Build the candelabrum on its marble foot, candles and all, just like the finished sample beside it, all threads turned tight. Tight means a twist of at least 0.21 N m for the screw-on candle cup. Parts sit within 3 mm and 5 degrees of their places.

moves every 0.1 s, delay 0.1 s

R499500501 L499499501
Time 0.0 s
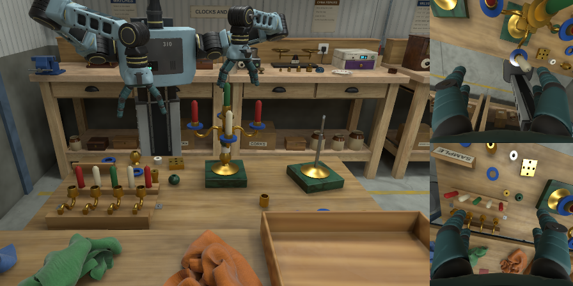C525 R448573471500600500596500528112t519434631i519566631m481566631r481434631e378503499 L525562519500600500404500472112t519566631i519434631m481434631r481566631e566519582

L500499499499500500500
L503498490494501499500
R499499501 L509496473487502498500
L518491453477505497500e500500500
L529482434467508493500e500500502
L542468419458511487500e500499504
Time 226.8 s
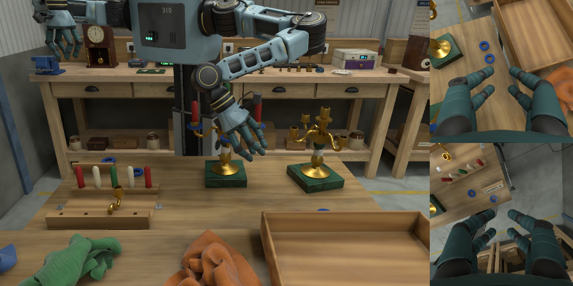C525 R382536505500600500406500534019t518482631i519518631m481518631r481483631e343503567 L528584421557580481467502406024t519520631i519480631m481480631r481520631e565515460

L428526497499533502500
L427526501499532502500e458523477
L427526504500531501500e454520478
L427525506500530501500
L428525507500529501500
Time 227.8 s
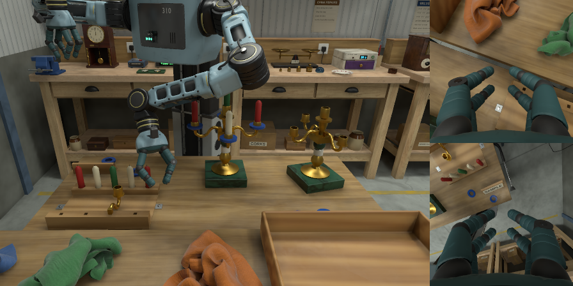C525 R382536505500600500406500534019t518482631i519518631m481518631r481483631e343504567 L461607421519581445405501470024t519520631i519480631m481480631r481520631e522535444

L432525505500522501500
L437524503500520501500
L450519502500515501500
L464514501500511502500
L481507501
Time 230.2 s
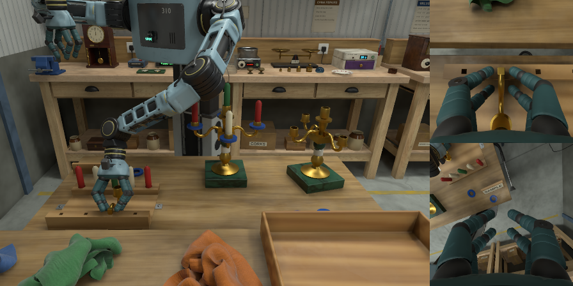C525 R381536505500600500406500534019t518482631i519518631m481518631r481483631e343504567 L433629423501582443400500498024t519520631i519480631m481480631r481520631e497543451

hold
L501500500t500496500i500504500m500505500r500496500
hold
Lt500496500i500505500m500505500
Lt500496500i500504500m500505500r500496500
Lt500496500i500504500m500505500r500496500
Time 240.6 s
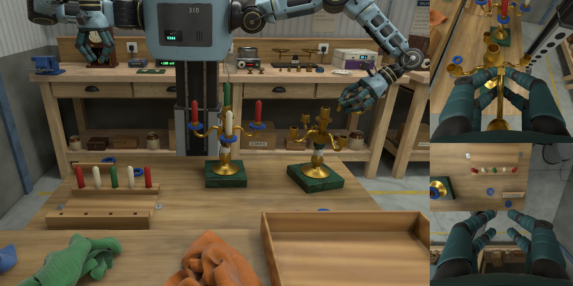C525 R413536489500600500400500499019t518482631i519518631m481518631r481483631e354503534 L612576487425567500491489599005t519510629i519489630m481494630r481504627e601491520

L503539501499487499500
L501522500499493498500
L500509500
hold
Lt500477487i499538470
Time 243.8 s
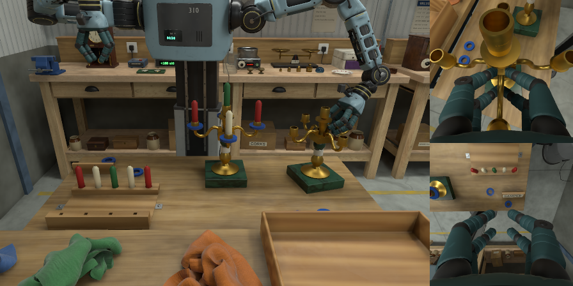C525 R413536489500600500400500499019t518482631i519518631m481518631r481483631e354503534 L603592485439576476470505595005t518510630i519489630m481494630r481504627e600487521

L499508500
L499506501
hold
hold
hold
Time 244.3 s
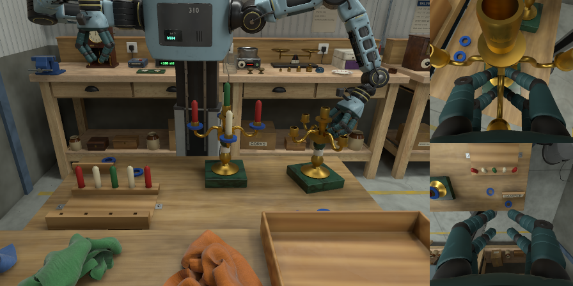C525 R413536489500600500400500499019t518482631i519518631m481518631r481483631e354503534 L603596485442579480470502595005t518510630i519489630m481495630r481504627e600488520

hold
Li499539469r500472479
L499498501
L498498501
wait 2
L498499501t500482491i499531479m500527481r500478485
Lt500494498i500512495m500510495r500492496
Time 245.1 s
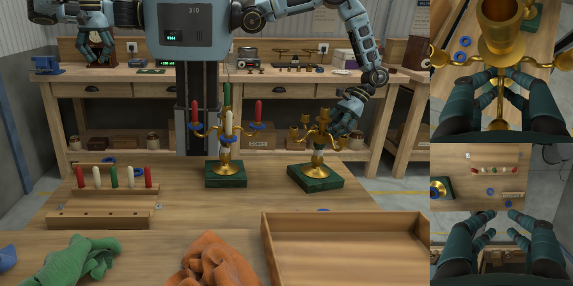C525 R413536489500600500400500499019t518482631i519518631m481518631r481483631e354503534 L603595485442579480470502595005t518510630i519489630m481494630r481503627e600488520

Lt500501500i500499500m500499500r500501500
Lt500503500i500497500m500496500r500503500
Lt500504500i500496500m500495500r500505500
hold
Lt500501500
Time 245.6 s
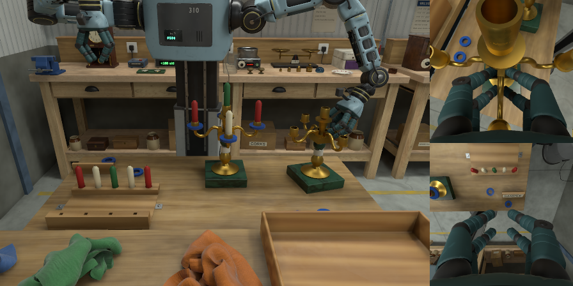C525 R413536489500600500400500499019t518482631i519518631m481518631r481483631e354503534 L602595485442579480470502595014t518515630i519485630m481490630r481508627e600488520

Lt500501500m500494501r500505502
Lt500502501i500498501m500493501r500507503
Lr500507503
Lr500506503
Lt501502500i500499500r500504501
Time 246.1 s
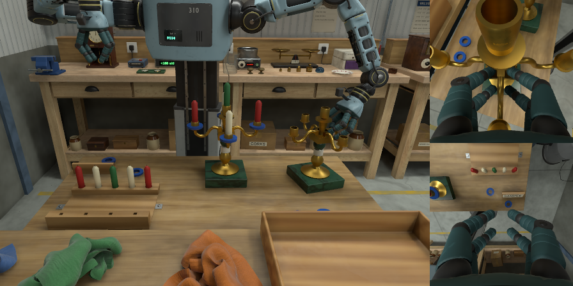C525 R413536489500600500400500499019t518482631i519518631m481518631r481483631e354503534 L602595485442579480470502595018t518516631i519483631m481484631r481514630e600488520

hold
Lr500501500
hold
Lm500499500e503502508
Lr500501500e505504517
Le507507523
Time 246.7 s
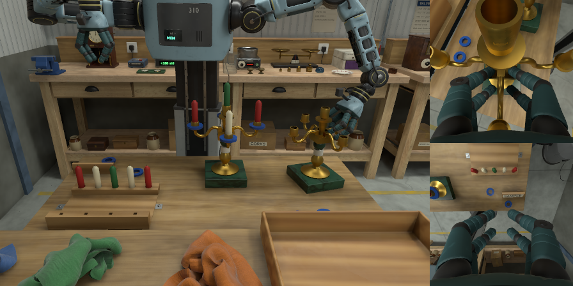C525 R413536489500600500400500499019t518482631i519518631m481518631r481483631e354503534 L602595485442579480470502595020t519518631i519482631m481482631r481517631e601488523

Le507508523
Le506508522
Le505509521
Le504509520
Le504511520
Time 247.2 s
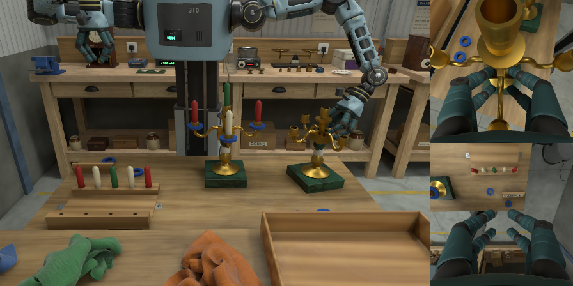C525 R413536489500600500400500499019t518482631i519518631m481518631r481483631e354503534 L602595485442579480470502595020t519518631i519482631m481482631r481518631e603492532

Le503510519
Le503512518
Le502512519
Le502514518
Le501514518
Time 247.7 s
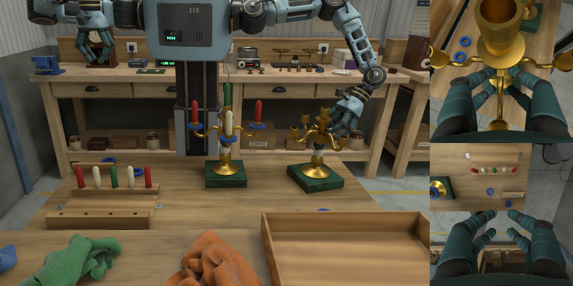C525 R413536489500600500400500499019t518482631i519518631m481518631r481483631e354503534 L602595485442579480470502595020t519518631i519482631m481482631r481518631e605497541

Le501516517
Le500517519
Le500520518
hold
hold
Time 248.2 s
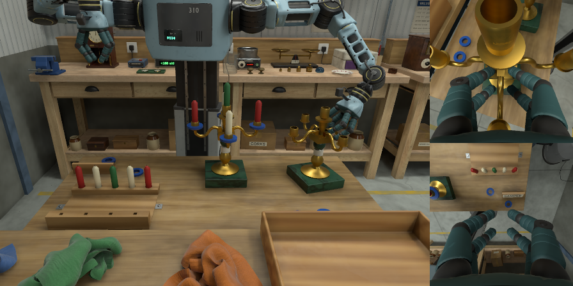C525 R413536489500600500400500499019t518482631i519518631m481518631r481483631e354503534 L602595485442579480470502595020t519518631i519482631m481482631r481518631e605503547

hold
hold
L503495502
L507490503e499500506
L512484505
L514479505
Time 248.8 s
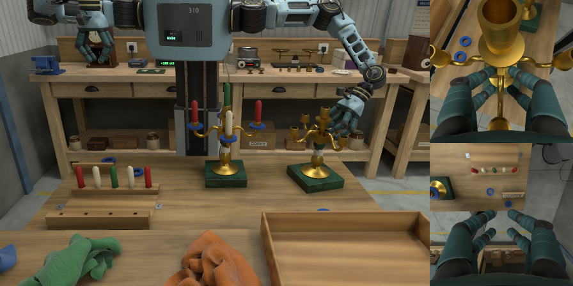C525 R413536489500600500400500499019t518482631i519518631m481518631r481483631e354503534 L604593485442579480470502595020t519518631i519482631m481482631r481518631e604505550

L516470504500502499500
L515460500500506498500
L505452490501512496500e499493501
L492448478501518494500t500507500i500493500m500493500r500507500
L475451464501525491500t500517500i500482500m500483500r500517500
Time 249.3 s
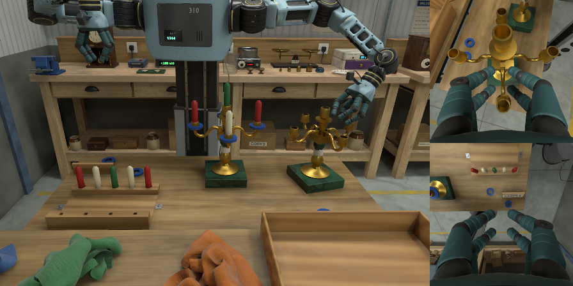C525 R413536489500600500400500499019t518482631i519518631m481518631r481483631e354503534 L610580485443580484476502597020t519518631i519482631m481482631r481518631e604502552

L462458454501530488500
L452474448500533485500i500488500
L448491447499534483500r500505500
L450513450496532483500
L454531454494530483500
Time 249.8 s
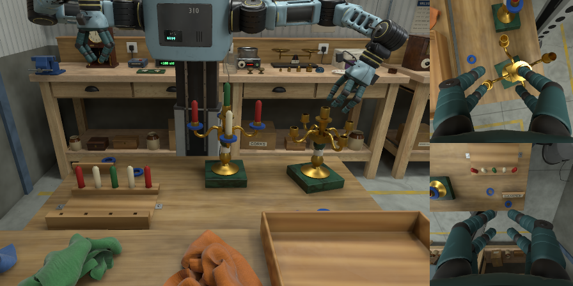C525 R413536489500600500400500499019t518482631i519518631m481518631r481483631e354503533 L595565466457590508520501598053t519535631i519466631m481466631r481534631e605503537

L459547460492526484500
L464557464491522485500
L469565468491518486500
L473568470491516488500e483524461
L476570470492513490500e478525459
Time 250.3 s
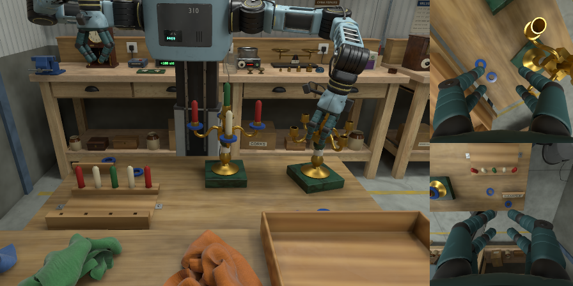C525 R413536489500600500400500499019t518482631i519518631m481518631r481483631e354503534 L578586448484598511556500583054t519535631i519465631m481465631r481535631e601512515

L479569470492510491500
L481567469493507493500
L483562470494505494500
L487549475495503496500
L491535482497502497500
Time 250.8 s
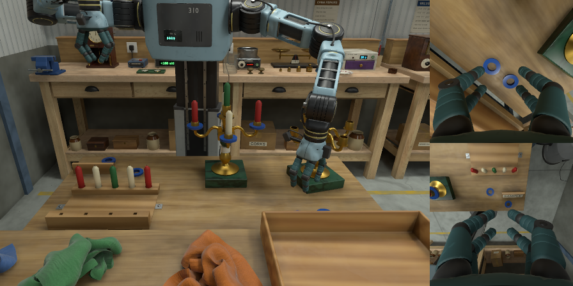C525 R413536489500600500400500499019t518482631i519518631m481518631r481483631e354503534 L569618432498600503568499573054t519535631i519465631m481465631r481535631e587528495

L496519490
hold
hold
hold
L500500501499500500500
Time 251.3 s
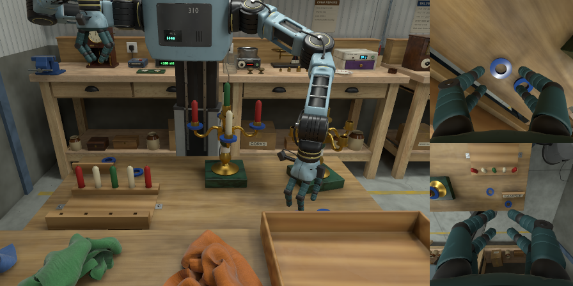C525 R413536489500600500400500499019t518482631i519518631m481518631r481483631e354503534 L567625428500600501569500573054t519535631i519465631m481465631r481535631e583531492

L500500501
hold
L500500501
L500507500
L500517500
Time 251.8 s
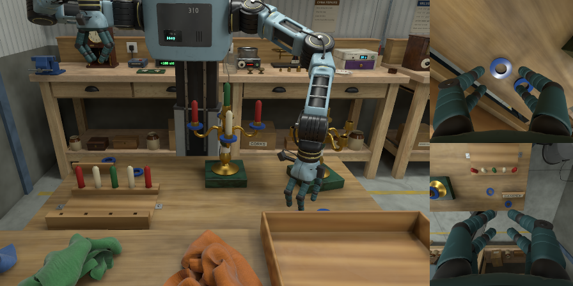C525 R413536489500600500400500499019t518482631i519518631m481518631r481483631e354503534 L567625428500600500569500572054t519535631i519465631m481465631r481535631e583531493

L500527500
L499532500
L499528500
L499521501
L500511502
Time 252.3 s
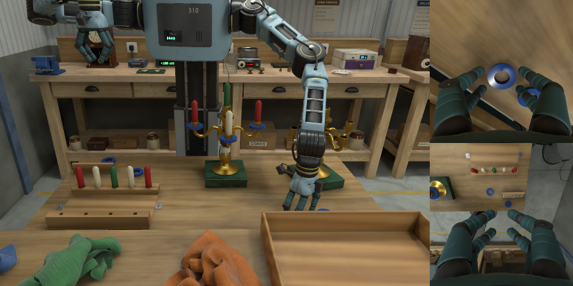C525 R413536489500600500400500499019t518482631i519518631m481518631r481483631e354503534 L567637428500600500569500572054t519535631i519465631m481465631r481535631e577537490

hold
hold
Lt500495500i500505500m500505500r500495500
hold
Lm500505500
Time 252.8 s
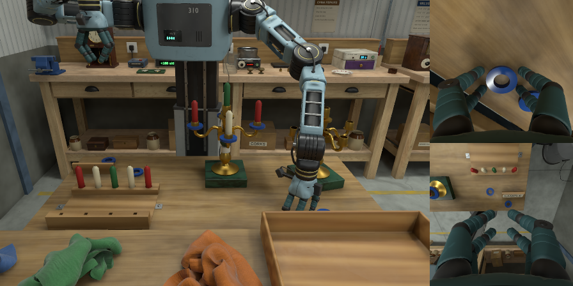C525 R412536489500600500400500499019t518482631i519518631m481518631r481483631e354503534 L567638428500600500569500573052t519533631i519465631m481467631r481534631e575539490

Lt500495500i500505500m500505500r500495500
Li500505500m500505500r500495500
Lt500496500i500505500m500505500r500495500
Lt500501500i500505500m500499500r500495500
Li500505500m500499500r500495500
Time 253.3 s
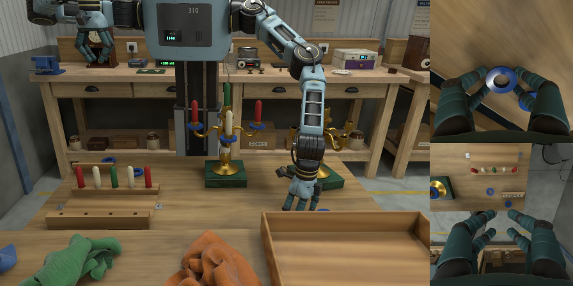C525 R412536489500600500400500499019t518482631i519518631m481518631r481483631e354503534 L567638428500600500569500573042t519528631i519469631m481472631r481529631e575539490

Li500505500r500495500
Li500505500r500501500
Li500505500r500501500
Lt499498500i500504499m500503499r500496499
Lt500495499i500508498m500509498r500491498
Lt500492498i500513496m500513497r500485496
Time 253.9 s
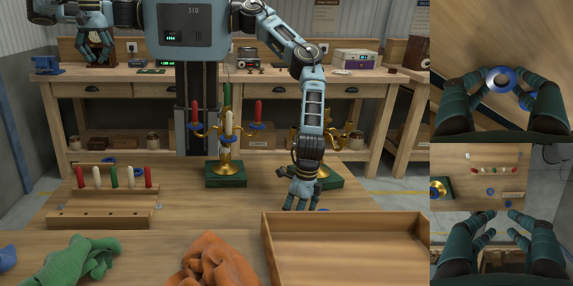C525 R412536489500600500400500499019t518482631i519518631m481518631r481483631e354503534 L567638428500600500569500573041t519529631i519472631m481471631r481528631e575539490

Lt500492498i500514496m500513497
Li500513497r500486497
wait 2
L500495501
L500488501
L501472501
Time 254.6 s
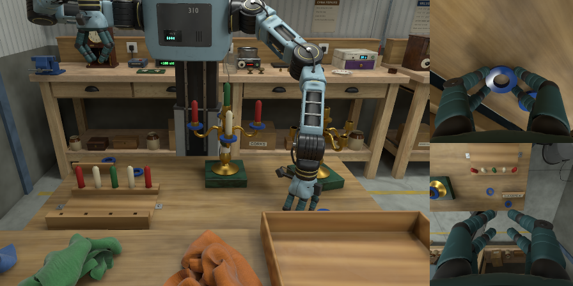C525 R413536489500600500400500499019t518482631i519518631m481518631r481483631e354503534 L567638428500600500569500572037t519527630i519474631m481473630r481526631e576538490

L502456503
L507440508500502500500
L511429513500504500500
L517425519500506500500
L523426524500508501500
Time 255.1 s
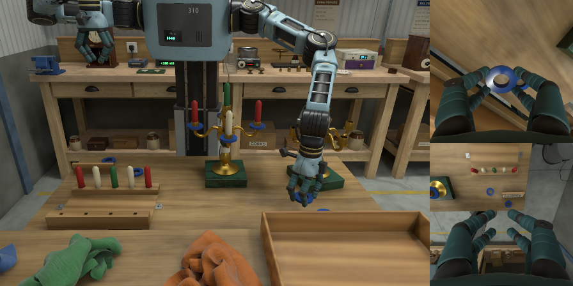C525 R413536489500600500400500499019t518482631i519518631m481518631r481483631e354503534 L569619430500600499570500571037t519527630i519474631m481473630r481526631e587527495

L529430530500510501500
L534435536501512501500
L539441541501513501500
L543447545500515501500
L547457550500516501500
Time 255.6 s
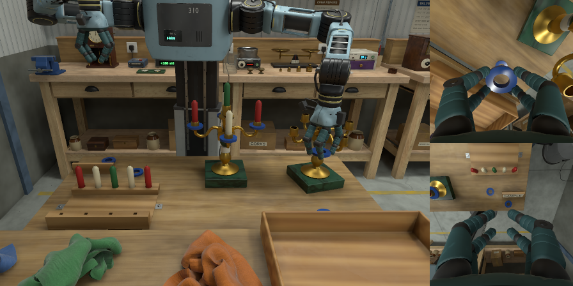C525 R413536489500600500400500499019t518482631i519518631m481518631r481483631e354503534 L582589443499600498580501560037t519527630i519474631m481473630r481526631e601512515

L550468555500517501500
L554483557501516501500e504480558
L556496557501515501500e500486552
L556506554501512501500
L553511549500510500500
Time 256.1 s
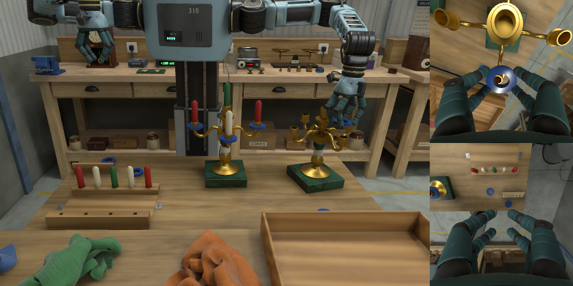C525 R413536489500600500400500499019t518482631i519518631m481518631r481483631e354503534 L604577466498600498592503539037t519527630i519474631m481473630r481526631e605502541

L544510539500507500500
L532507528500505500500
L518503516
hold
hold
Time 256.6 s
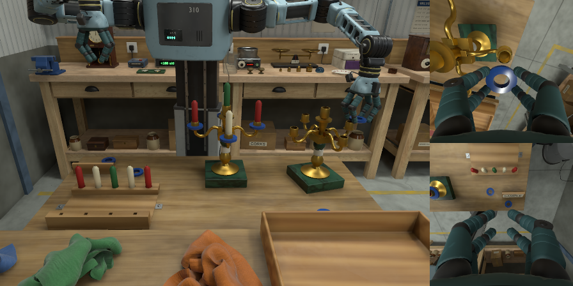C525 R413536489500600500400500499019t518482631i519518631m481518631r481483631e354503534 L621581481496600498596505529037t519527630i519474631m481473630r481526631e604499551

hold
L496500509501500499500
L494502517
L493503523
L493503523
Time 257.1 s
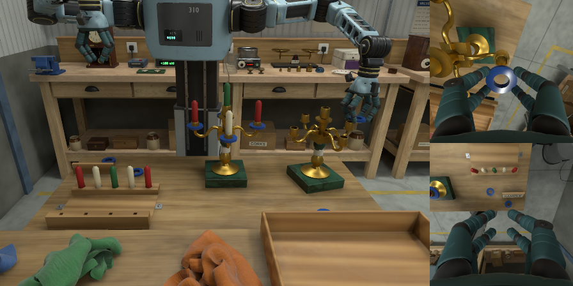C525 R413536489500600500400500499019t518482631i519518631m481518631r481483631e354503534 L621581484497600499596503528037t519527630i519474631m481473630r481526631e603498553

L494504516
L497505509
L499506503
L500506501
L499506500
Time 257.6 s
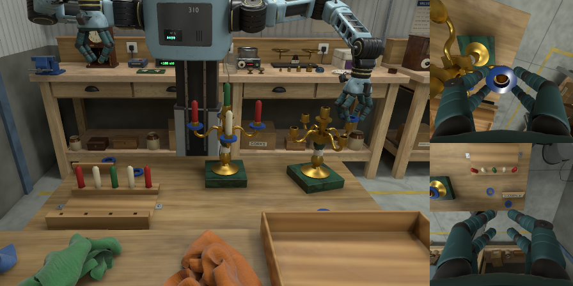C525 R413536489500600500400500499019t518482631i519518631m481518631r481483631e354503534 L619584490497600499596503528037t519527630i519474631m481473630r481526631e602496557

L499505501
hold
hold
hold
hold
L499505501e501505498
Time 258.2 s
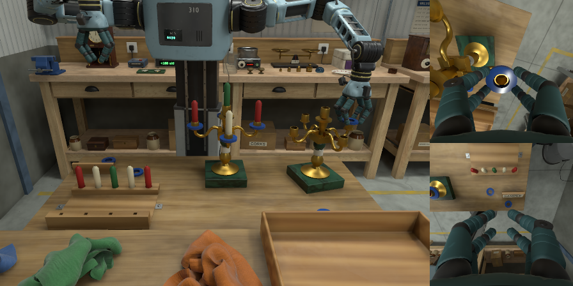C525 R413536489500600500400500499019t518482631i519518631m481518631r481483631e354503534 L619586490497600499596503528037t519527630i519474631m481473630r481526631e602497557

L499510501
L499512501
L499511501
hold
hold
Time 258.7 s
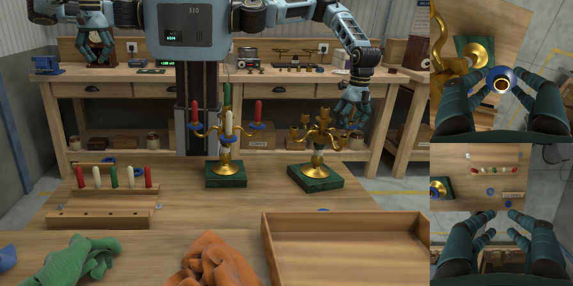C525 R413536489500600500400500499019t518482631i519518631m481518631r481483631e354503534 L619590490497600499596503528037t519527630i519474631m481473630r481526631e603498555

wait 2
Lt500495499i500509498m500509498r500490497
Lt500498500i500503500m500503500r500496500
Lt500501500i500499500m500499500r500501500
Lt500503500i500497500m500497500r500503500
Lt500505500i500495500m500495500r500505500
Lt500507500i500493500m500494500r500508500
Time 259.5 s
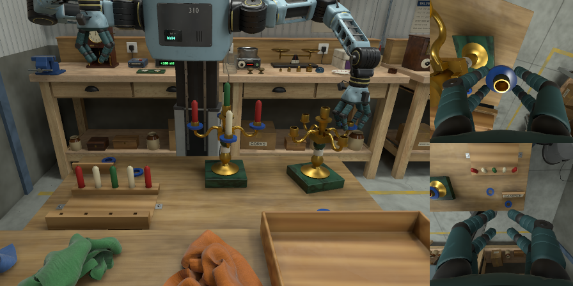C525 R413536489500600500400500499019t518482631i519518631m481518631r481483631e354503534 L619590490497600499596503528042t519529630i519472631m481471631r481528631e603498555

Lt500504501r500506500
Li500497500
Lm500499500r500501500
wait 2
L499490501
L499479500
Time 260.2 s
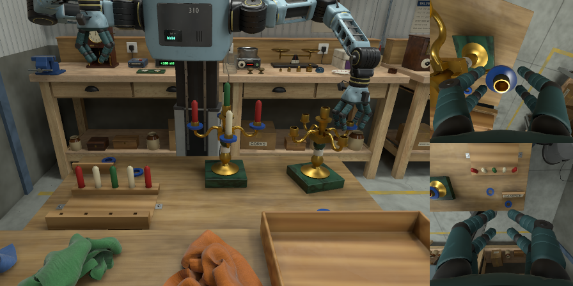C525 R413536489500600500400500499019t518482631i519518631m481518631r481483631e354503534 L619590490497600499596503528052t519534631i519466631m481466631r481534631e603498555

L499464497
L498456492e498497505
L496459480e502502494
L494469467t500501500i500499500m500499500r500501500
L490486449501500499500
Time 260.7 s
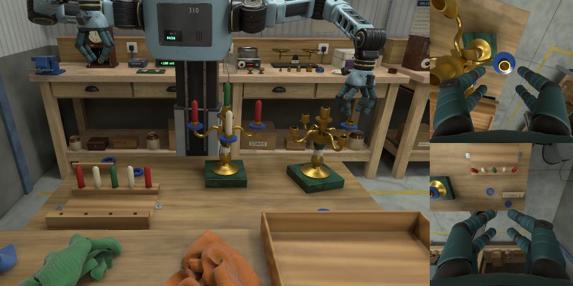C525 R413536489500600500400500499019t518482631i519518631m481518631r481483631e354503534 L618575485497600499596503528052t519534631i519466631m481466631r481534631e602497557

L486500436
L480512428500500498500i500499500
L475518427500500498500
L470525431
L465532437
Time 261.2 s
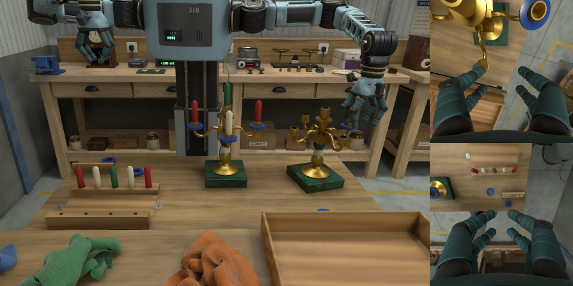C525 R413536489500600500400500499019t518482631i519518631m481518631r481483631e354503534 L612577456499600501596501528053t519535631i519465631m481466631r481535631e605504534

L463543447
L463554457499500498500
L465564468
L468569476
L471570483e474530467
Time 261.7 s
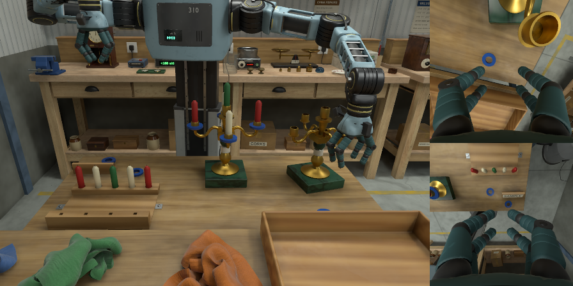C525 R413536489500600500400500499019t518482631i519518631m481518631r481483631e354503534 L596599435500600501596500529054t519535631i519465631m481466631r481535631e598516509

L475567489e473530472
L481554493e476526479
L487540496e480521486
L493523499e488512493
Le494505496
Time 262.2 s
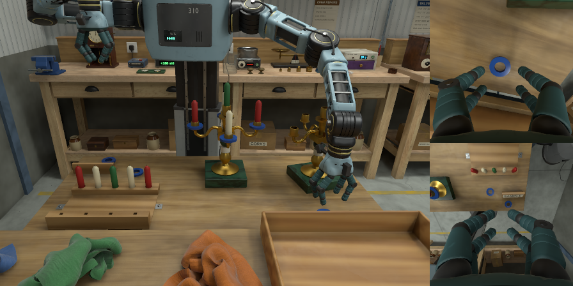C525 R413536489500600500400500499019t518482631i519518631m481518631r481483631e354503534 L587624430500600501596500529054t519535631i519465631m481466631r481535631e588529497

hold
hold
hold
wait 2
L500508501
L501517500
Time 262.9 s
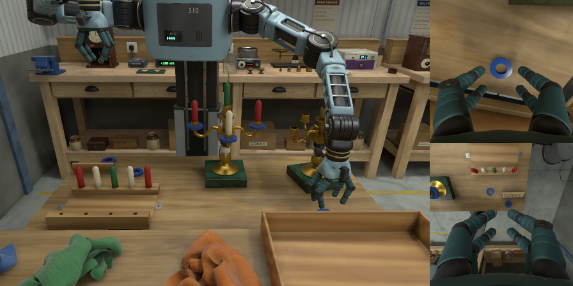C525 R413536489500600500400500499019t518482631i519518631m481518631r481483631e354503534 L587625430501600500596499528054t519535631i519465631m481466631r481535631e586530496

L500527500
L500531500
L499528501499500500500
L499520501
L500511502
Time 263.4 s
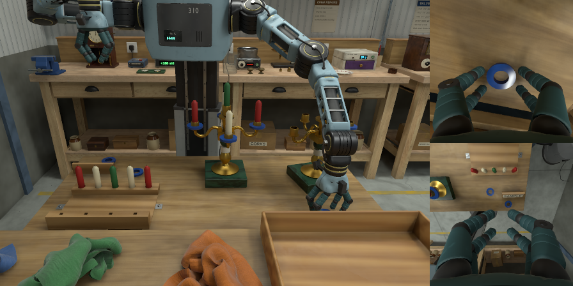C525 R413536489500600500400500499019t518482631i519518631m481518631r481483631e354503534 L587637430500600500596500529054t519535631i519465631m481466631r481535631e579537493

hold
hold
Lt500495500i500505500m500505500r500495500
hold
Lr500495500
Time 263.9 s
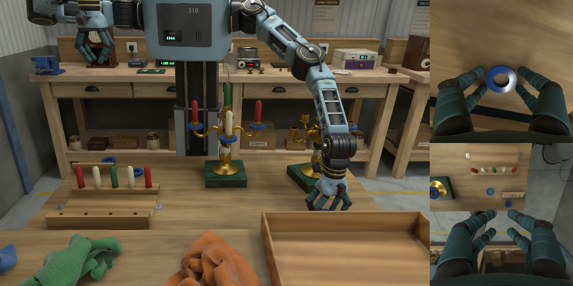C525 R412536489500600500400500499019t518482631i519518631m481518631r481483631e354503534 L587638430500600500596500529052t519534631i519465631m481467631r481533631e577539492

Lt500495500i500505500m500505500r500495500
Lt500495500i500505500m500505500r500495500
Lt500495500r500495500
Lt500495500i500499500m500505500r500495500
Lt500499500i500499500m500499500r500495500
